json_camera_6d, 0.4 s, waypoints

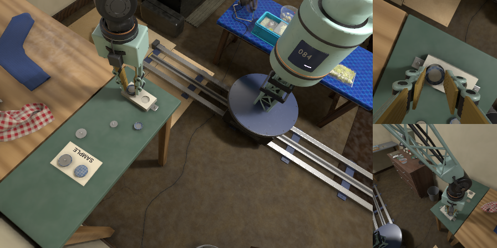R -190 -132 770, -11 42 90, 96 29 -2, 37. Camera 712, 11 -42 -90
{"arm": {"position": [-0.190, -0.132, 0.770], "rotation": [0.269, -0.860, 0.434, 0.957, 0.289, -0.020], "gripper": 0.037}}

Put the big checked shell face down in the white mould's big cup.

{"arm": {"position": [-0.192, -0.127, 0.781], "rotation": [0.269, -0.859, 0.435, 0.957, 0.290, -0.019], "gripper": 0.052}}
